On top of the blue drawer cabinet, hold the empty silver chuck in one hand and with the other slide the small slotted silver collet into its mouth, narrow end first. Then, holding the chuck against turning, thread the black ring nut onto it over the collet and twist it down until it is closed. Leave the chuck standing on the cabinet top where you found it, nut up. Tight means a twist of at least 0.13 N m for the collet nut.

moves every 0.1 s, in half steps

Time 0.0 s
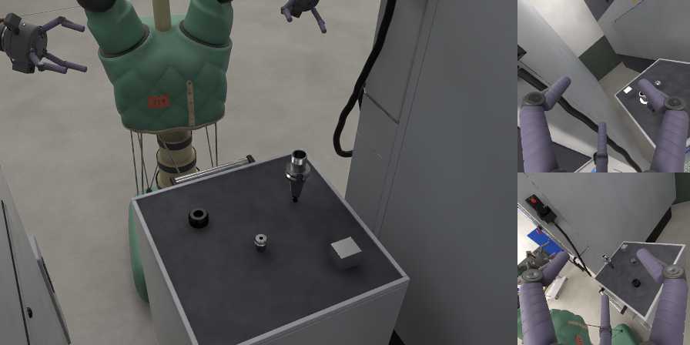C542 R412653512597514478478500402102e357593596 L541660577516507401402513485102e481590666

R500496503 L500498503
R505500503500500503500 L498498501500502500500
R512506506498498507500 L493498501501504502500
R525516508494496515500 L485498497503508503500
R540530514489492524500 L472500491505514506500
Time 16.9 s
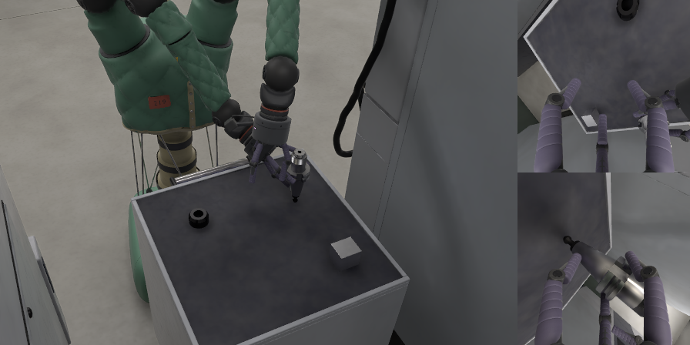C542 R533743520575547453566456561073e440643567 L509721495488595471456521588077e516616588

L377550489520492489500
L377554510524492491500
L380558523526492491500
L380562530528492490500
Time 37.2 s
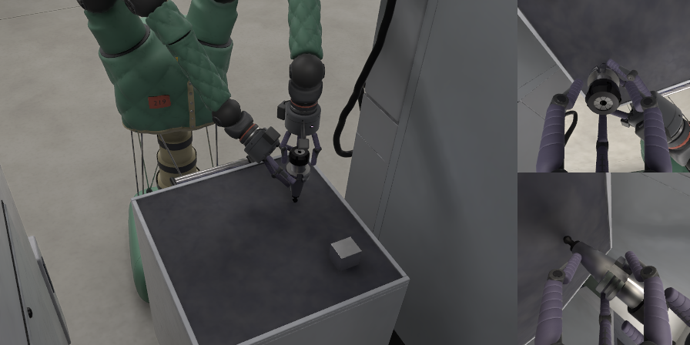C542 R533743520575547453566456561073e440643567 L534725520500600501410500456070e525614592

R498496501500500500528
hold
hold
hold
hold
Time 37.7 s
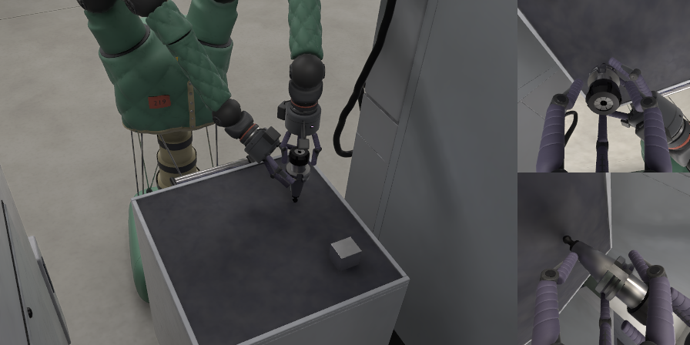C542 R533743520575547453566456561083e440643567 L534725520500600501410500456070e525614592

R497498503
hold
R495496504 L497490503
R491492505 L497478503
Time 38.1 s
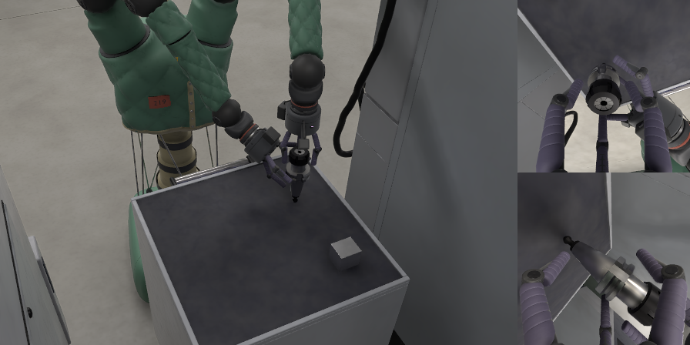C542 R533743520575547453566456561101e440643567 L534725520500600501410500456070e525614592

R485488510 L497452503496500498500
R477484513 L495424504493498498500
R465476523 L494412508483494495500
R451466532 L491418515474488493500
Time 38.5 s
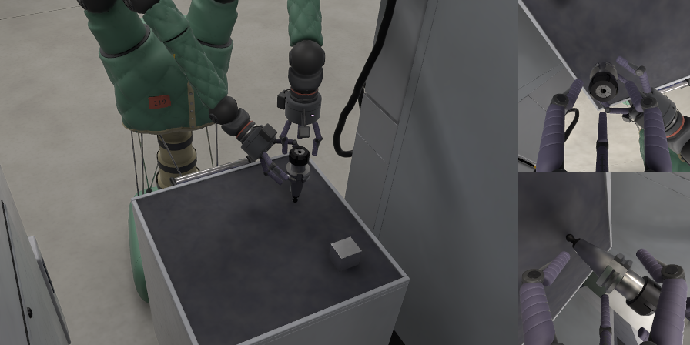C542 R531742521575547453566456561101e438640568 L534717520501600498410500456070e523608597

R441460538 L491430520466482489500
R436458539 L490438523461480490500
R442462537 L489444522461480490500
R454470529 L491450520464482491500
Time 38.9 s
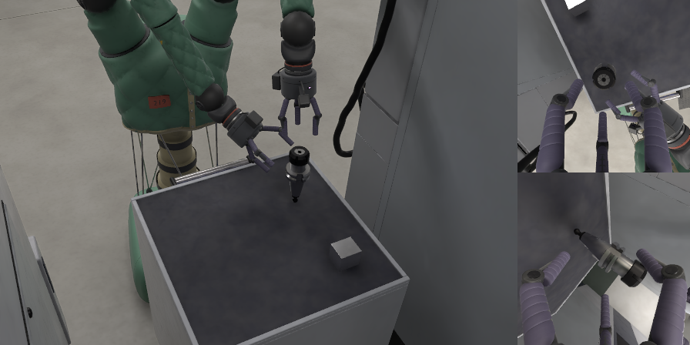C542 R520735528575547453566456561101e431632570 L533705523508597478416495447070e521598611

R470480520 L490460516470484491500
L492468512478490495500
L494480508487494497500
L495488504
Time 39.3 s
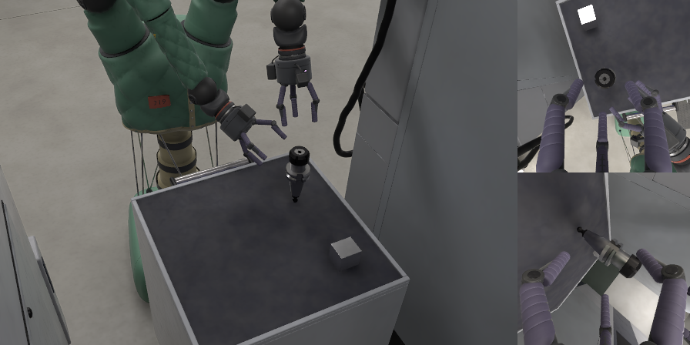C542 R517733530575547453566456561101e429629571 L532700525514592465419490442070e519594619

hold
hold
hold
hold
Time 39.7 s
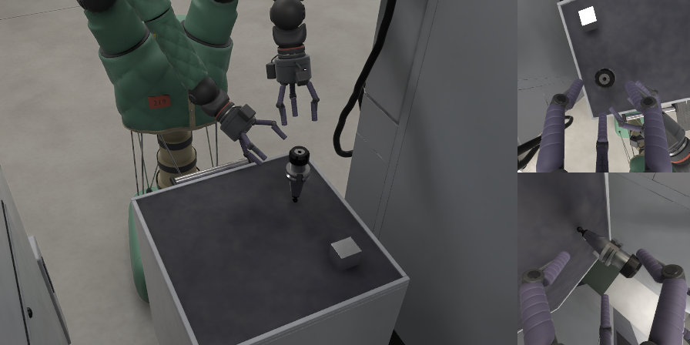C542 R517733530575547453566456561101e429629571 L532699525514592464420490441070e519594620

hold
hold
hold
hold
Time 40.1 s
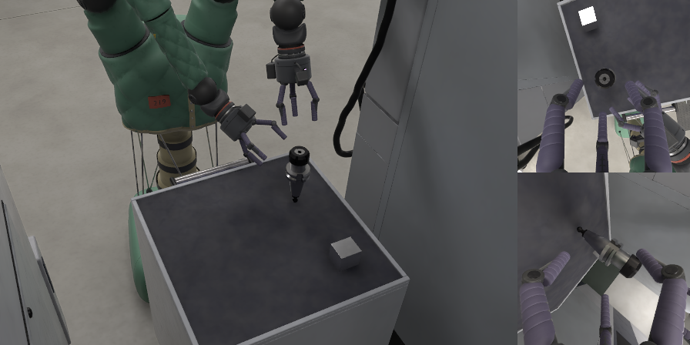C542 R517733530575547453566456561101e429629571 L532699525514592464420490442070e519594620

done
